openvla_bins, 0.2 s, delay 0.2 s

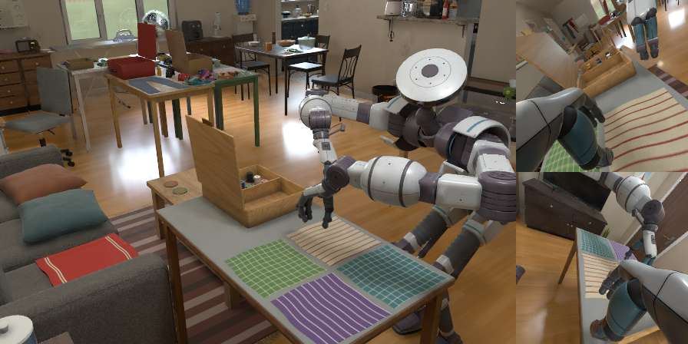R 287 35 1877, 3 92 40, 5 40 -92, 57, tips 21 19 153, 30 97 155, 6 97 155. L 206 167 1622, 2 92 38, 69 27 -67, 55, tips 21 -20 153, 30 -96 155, 5 -96 154. Base. Camera 915, -3 -92 -40

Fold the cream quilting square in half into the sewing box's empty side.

138 145 102 126 107 118 122 128 128 128 128 128 128 128 128 128 127 133 129 128 133 130 119 128 128 128 128 128 128 128 128 128 128 128 128
